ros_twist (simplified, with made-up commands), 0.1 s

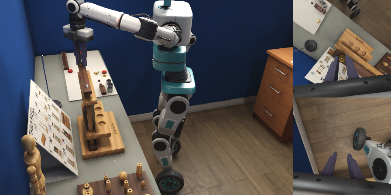R 20 -341 467, 0 0 -100, 0 100 0, 36. L 456 455 1161, 0 0 -100, -90 44 0, 21. Base. Camera 127 1608 1728, 2 -84 -54, -100 -4 3

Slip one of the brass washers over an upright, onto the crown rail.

right_twist: {linear: {x: 0.000, y: 0.000, z: 0.000}, angular: {x: 0.00, y: 0.00, z: 0.00}}
right_gripper: {position: 0.036}
left_twist: {linear: {x: 0.000, y: 0.000, z: 0.000}, angular: {x: 0.00, y: 0.00, z: 0.00}}
left_gripper: {position: 0.032}
cmd_vel: {linear: {x: 0.000, y: 0.000}, angular: {z: 0.00}}
